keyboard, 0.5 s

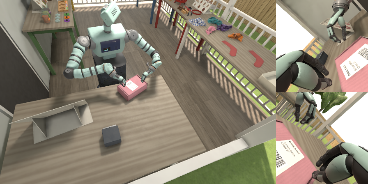R -60 907 769, 33 92 -21, 78 -39 -49, 9, tips 13 29 105, 17 52 105, 3 50 105. L 110 894 816, -27 91 -32, 57 42 70, 7, tips 13 -30 105, 18 -50 106, 4 -50 105. Base. Camera 1839, 6 79 61, 100 -7 0

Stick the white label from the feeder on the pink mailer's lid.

R> d4 f43 s11 k1 e2 l1 x9 thumb 0 6 0 index 0 -7 0 middle 0 -6 0 L> a72 f29 s43 q5 x7 thumb 1 -10 -3 index 0 8 -2 middle 0 5 -1
